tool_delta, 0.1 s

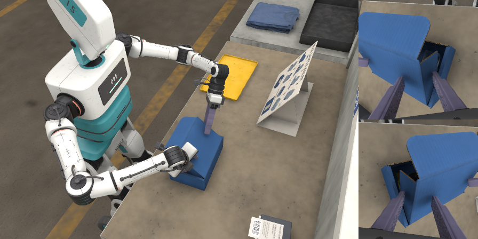R -32 1050 740, 17 85 50, 68 -47 56, 57. L 47 1051 919, -25 85 -47, -5 47 88, 60. Base. Camera 1187, -5 73 68, 100 7 0

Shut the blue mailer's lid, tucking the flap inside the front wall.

R491494514496501493503 L493507512504501507501 B500500500
